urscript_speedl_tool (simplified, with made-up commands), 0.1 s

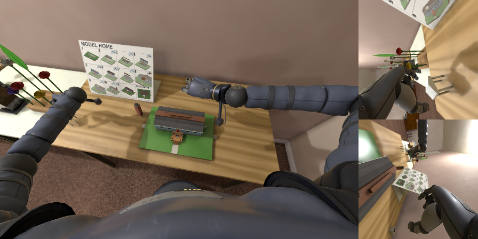R 59 467 432, -15 68 72, -97 -26 5, 43, tips 14 7 124, 15 86 125, 6 43 74, -10 40 66, -21 39 60. L -596 578 391, -63 67 -39, 53 0 -85, 45, tips 15 -5 125, 15 -88 126, 6 -43 74, -10 -40 66, -22 -39 60. Base. Camera 1479, 0 86 51, 100 0 0

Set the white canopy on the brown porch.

right: speedl(in_tool([0.000, 0.000, 0.000, 0.00, 0.00, 0.00]), a=5)
right: rq_move(141)
right: set_thumb([0.000, 0.000, 0.000])
right: set_index([0.000, 0.000, 0.000])
right: set_middle([0.000, 0.000, 0.000])
right: set_ring([0.000, 0.000, 0.000])
right: set_little([0.000, 0.000, 0.000])
left: speedl(in_tool([0.000, -0.006, 0.011, 0.02, -0.04, -0.06]), a=5)
left: rq_move(134)
left: set_thumb([0.000, 0.000, 0.000])
left: set_index([0.000, 0.000, 0.000])
left: set_middle([0.000, 0.000, 0.000])
left: set_ring([0.000, 0.000, 0.000])
left: set_little([0.000, 0.000, 0.000])
set_base([0.000, 0.000, 0.00])
